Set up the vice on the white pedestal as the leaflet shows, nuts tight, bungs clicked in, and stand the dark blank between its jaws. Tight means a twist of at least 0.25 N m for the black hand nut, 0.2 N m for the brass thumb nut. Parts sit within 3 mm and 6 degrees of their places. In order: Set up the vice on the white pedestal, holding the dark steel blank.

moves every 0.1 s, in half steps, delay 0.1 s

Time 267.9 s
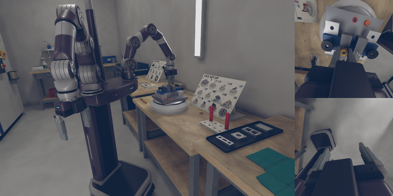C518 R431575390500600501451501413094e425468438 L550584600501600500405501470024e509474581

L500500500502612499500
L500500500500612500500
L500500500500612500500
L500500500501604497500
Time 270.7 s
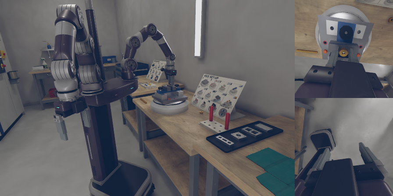C518 R431575390500600501451501413094e425468438 L550584600501600500543500410034e509474581

L498498501498380501500
L500498500498380501500
L500500500500378500500
L498500501500380500500
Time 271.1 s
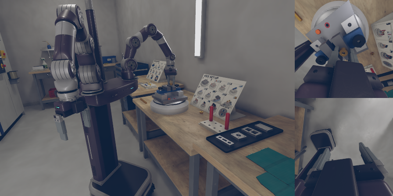C518 R431575390500600501451501413094e425468438 L550584600501600500597499477034e509474581

L498498501500380500500
L498498501497380499500
L500498500499386498466
L498500501500428500500
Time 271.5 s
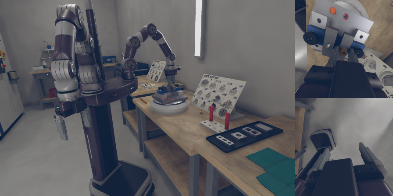C518 R431575390500600501451501413094e425468438 L550584600502600500579499561034e509474581

hold
hold
L500498500500508500500
L500498500500550500500
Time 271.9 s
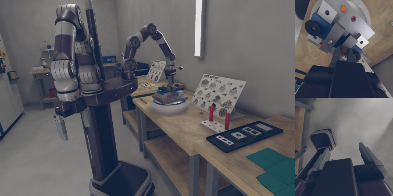C518 R431575390500600501451501413094e425468438 L550584600501600500565499576024e509474581

L500500500500596500500
L500500500502616499500
L500500500502620499500
L500500500502622499500
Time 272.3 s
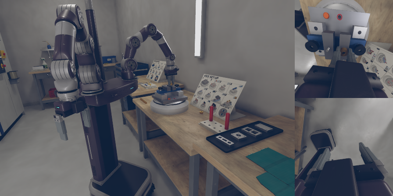C518 R431575390500600501451501413094e425468438 L550584600501600500598499518024e509474581

L500500500502620499500
L500500500502620499500
L500500500502620499500
L500500500502620499500
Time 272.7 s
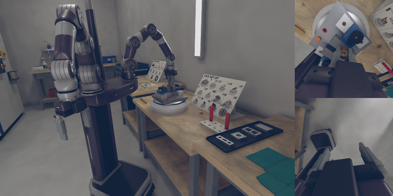C518 R431575390500600501451501413094e425468438 L550584600501600500575499434024e509474581

L500500500502620499500
L500500500502622499500
L500500500502620499500
L500500500502620499500
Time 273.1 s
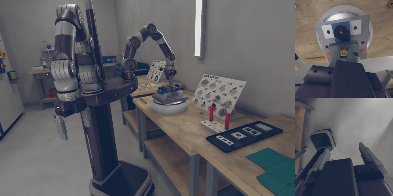C518 R431575390500600501451501413094e425468438 L550584600501600500495500400024e509474581

L500500500502620499500
L500500500502620499500
L500500500502622499500
L500500500502622499500
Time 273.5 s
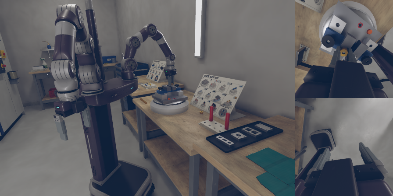C518 R431575390500600501451501413094e425468438 L550584600501600500419500441024e509474581

L500500500501622497500
L500500500501620497500
L500500500501620497500
L500500500501620497500
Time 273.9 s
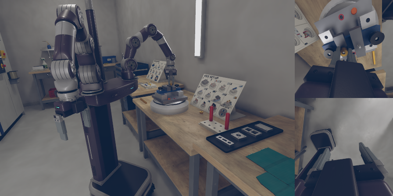C518 R431575390500600501451501413094e425468438 L550584600500600500404500527024e509474581

L500500500501612497500
L500500500501570497500
L500500500501526497500
hold
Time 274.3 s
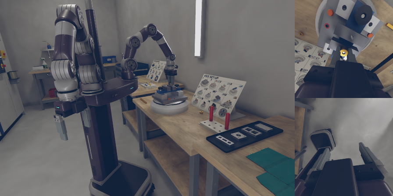C518 R431575390500600501451501413094e425468438 L550584600501600500440500580024e509474581

hold
L500498500500500500510
hold
hold
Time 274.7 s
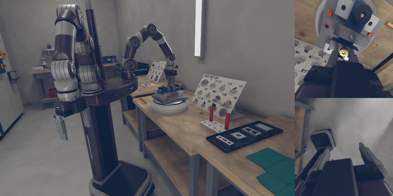C518 R431575390500600501451501413094e425468438 L550584600501600501440500580034e509474580

hold
L498500501499492498500
L498500501499450498500
L498498501498404501500
L498498501498384501500
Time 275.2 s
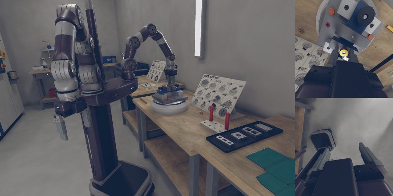C518 R431575390500600501451501413094e425468438 L550584600502600500429501570034e509474581

L500500500500380500500
L500500500500380500500
L498498501498380501500
L498498501498380501500
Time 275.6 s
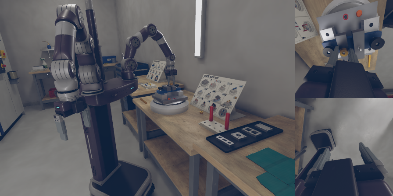C518 R431575390500600501451501413094e425468438 L550584600501600501401502490034e509474580

L498498501498378501500
L500500500500378500500
L500500500500380500500
L498500501498380501500
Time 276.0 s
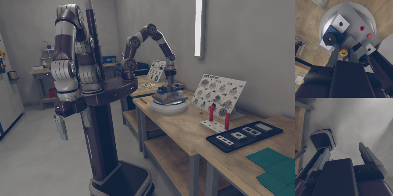C518 R431575390500600501451501413094e425468438 L550584600501600500446501416034e509474581

L498498501497380499500
L498498501499380498500
L498498501500378500500
L498498501498380501500
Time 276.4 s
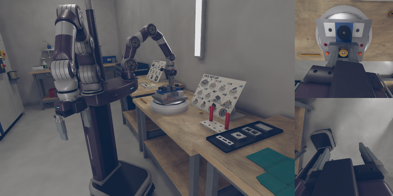C518 R431575390500600501451501413094e425468438 L550584600502600500532500405034e509474581

L500498500498380501500
L500500500497380499500
L500500500499380498500
L498498501500380500500
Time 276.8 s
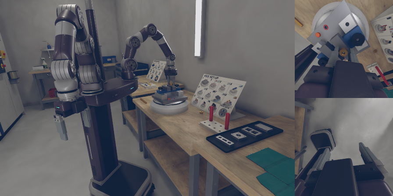C518 R431575390500600501451501413094e425468438 L550584600501600500594499466034e509474581

L498498501498378501500
L498500501497378499500
L498500501500388500466
L498498501500430500500
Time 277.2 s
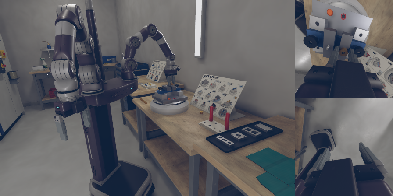C518 R431575390500600501451501413094e425468438 L550584600501600500585499553034e509474581

L500498500
L500498500500496500500
L500498500500508500500
L500498500500550500500
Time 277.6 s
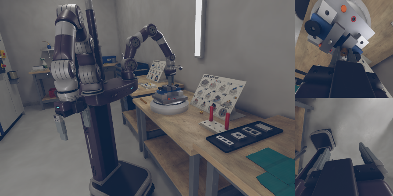C518 R431575390500600501451501413094e425468438 L550584600501600500564499577024e509474581

L500498500500596500500
L500498500500616500500
L500498500502620499500
L500498500502620499500
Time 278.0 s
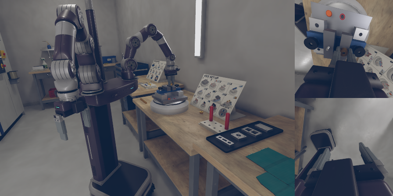C518 R431575390500600501451501413094e425468438 L550584600501600500596499529024e509474581

L500498500500622500500
L500498500500620500500
L500498500502620499500
L500498500502620499500
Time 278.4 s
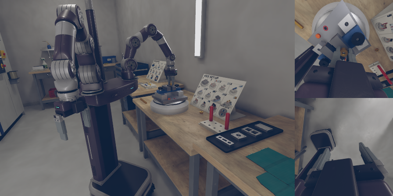C518 R431575390500600501451501413094e425468438 L550584600501600500582499443024e509474581

L500498500500620500500
L500498500500620500500
L500498500502620499500
L500498500502620499500
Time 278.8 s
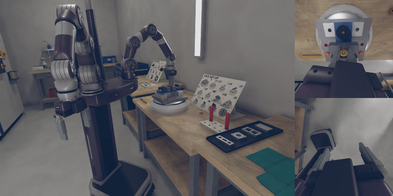C518 R431575390500600501451501413094e425468438 L550584600501600500506500400024e509474581

L500498500502622499500
L500498500502620499500
L500498500502620499500
L500498500501620497500
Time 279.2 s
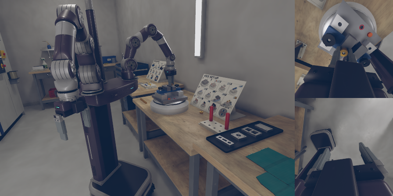C518 R431575390500600501451501413094e425468438 L550584600501600500426501433024e509474581

L500498500501620497500
L500498500502620499500
L501498502502620499500
L501498502501620497500
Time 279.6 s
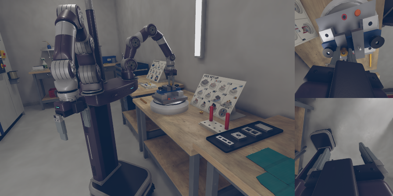C518 R431575390500600501451501413094e425468438 L550584600501600500401501516024e509474581

L501498502501614497500
L500498500501570497500
L500498500499524498500
L500498500500504500500
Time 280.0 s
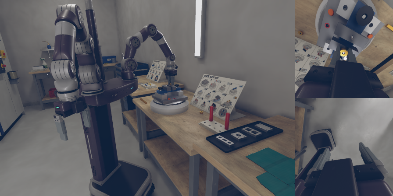C518 R431575390500600501451501413094e425468438 L550584600501600500439500579024e509474581

hold
hold
L500498500500500500510
hold
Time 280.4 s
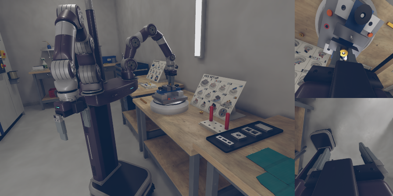C518 R431575390500600501451501413094e425468438 L550584600501600500440500580024e509474581

hold
hold
L498500501500492500500
L498500501500450500500
L498498501499404498500
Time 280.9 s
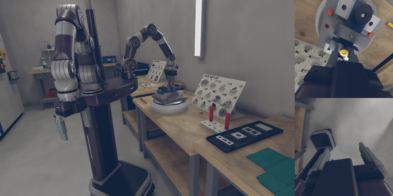C518 R431575390500600501451501413094e425468438 L550584600501600500439500579034e509474581

L498498501497382499500
L498500501498380501500
L498500501498380501500
L500498500500380500500
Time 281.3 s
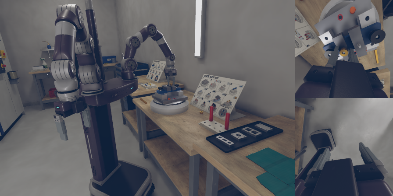C518 R431575390500600501451501413094e425468438 L550584600502600500401502512034e509474581

L500498500500380500500
L498498501498380501500
L498500501498380501500
L498500501498378501500
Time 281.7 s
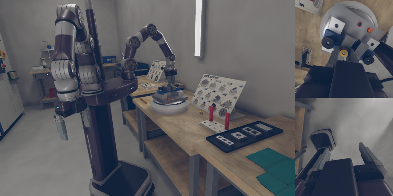C518 R431575390500600501451501413094e425468438 L550584600502600500428501430034e509474581

L500498500498378501500
L498498501498380501500
L498498501500380500500
L498500501500380500500
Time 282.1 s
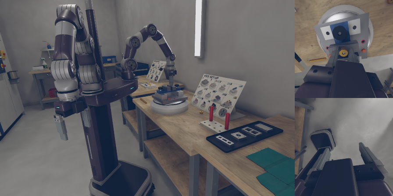C518 R431575390500600501451501413094e425468438 L550584600501600500511500401034e509474581

L500500500499380498500
L500498500497380499500
L498498501498380501500
L498498501498378501500
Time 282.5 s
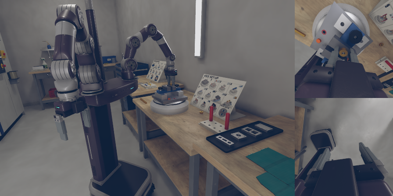C518 R431575390500600501451501413094e425468438 L550584600501600500584499446034e509474581

L500498500500380500500
L500498500500380500500
L498500501499380498500
L498500501499388498466
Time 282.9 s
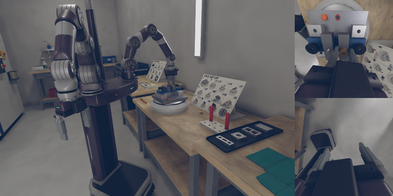C518 R431575390500600501451501413094e425468438 L550584600501600500595499533034e509474581

L498498501500430500500
L498498501500474500500
hold
L500498500500508500500
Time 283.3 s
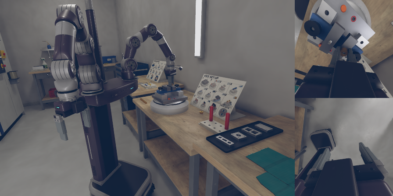C518 R431575390500600501451501413094e425468438 L550584600501600500564499577024e509474581

L500498500500550500500
L500498500500596500500
L500498500500616500500
L500498500502620499500
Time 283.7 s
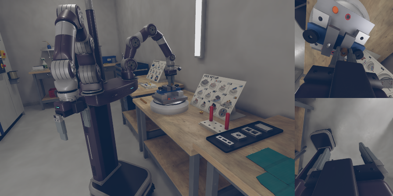C518 R431575390500600501451501413094e425468438 L550584600501600500587499549024e509474581

L501498502502620499500
L501498502502622499500
L501498502502620499500
L501498502502622499500
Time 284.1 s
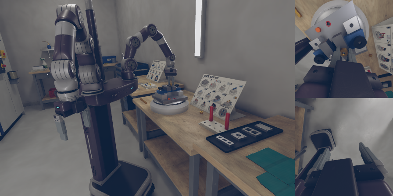C518 R431575390500600501451501413094e425468438 L550585600501600500593499463024e509474581

L501498502502620499500
L500498500502620499500
L500498500502620499500
L500498500502620499500
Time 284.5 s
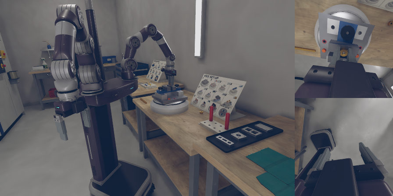C518 R431575390500600501451501413094e425468438 L550585600501600500528500404024e509474581

L500498500502622499500
L500498500502620499500
L500498500502620499500
L500498500502620499500
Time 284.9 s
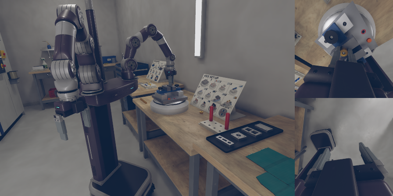C518 R431575390500600501451501413094e425468438 L550585600501600500443500418024e509474581

L500498500501620497500
L500498500501620497500
L500498500501620497500
L500498500501620497500
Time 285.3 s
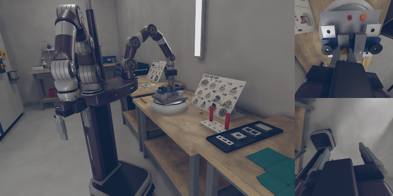C518 R431575390500600501451501413094e425468438 L550585600501600500400501494024e510474581

L500498500501622497500
L500498500501612497500
L500498500501570497500
L500498500499526498500
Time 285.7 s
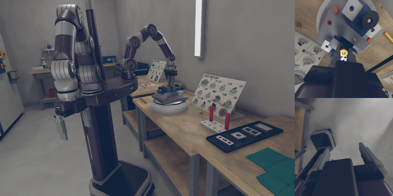C518 R431575390500600501451501413094e425468438 L550585600501600500432500573024e509474581

L500498500500504500500
hold
hold
L500498500500500500510
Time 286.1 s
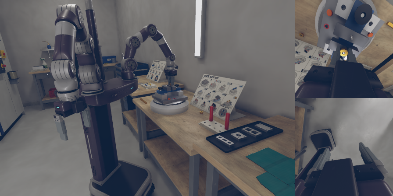C518 R431575390500600501451501413094e425468438 L550585600501600500440500580024e509474581

hold
hold
hold
L498500501500492500500
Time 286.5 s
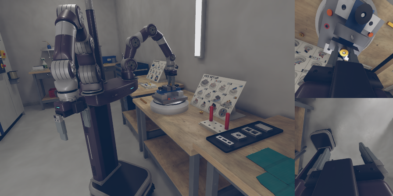C518 R431575390500600501451501413094e425468438 L550585600501600500440500580034e509474581

L498500501500450500500
L498500501499404498500
L498498501497384499500
L498498501498380501500
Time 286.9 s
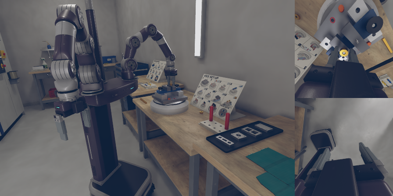C518 R431575390500600501451501413094e425468438 L550585600502600500410501545034e509474581

L498498501498378501500
L500500500500380500500
L498500501500380500500
L498498501498380501500
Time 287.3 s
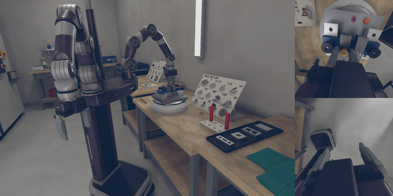C518 R431575390500600501451501413094e425468438 L550585600502600501409502458034e509474581

L498498501498378501500
L500498500498380501500
L500500500498380501500
L498500501498380501500
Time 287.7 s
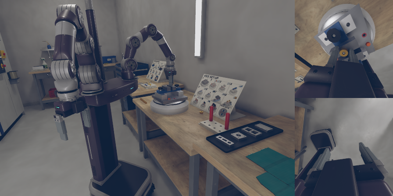C518 R431575390500600501451501413094e425468438 L550585600501600500477501403034e509474581

L498498501500380500500
L498498501500378500500
L500498500499380498500
L500500500497380499500
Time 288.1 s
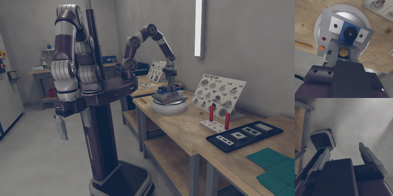C518 R431575390500600501451501413094e425468438 L550585600501600501562500422034e509474581

L498500501498380501500
L498498501498378501500
L500498500500380500500
L498498501500380500500
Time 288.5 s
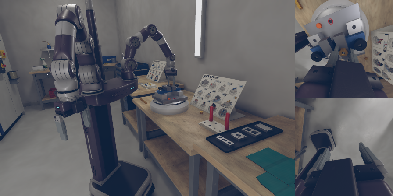C518 R431575390500600501451501413094e425468438 L550585600501600500600499500034e510474581

L498498501499380498500
L498498501499380498500
L498500501498380501500
L500500500498380501500
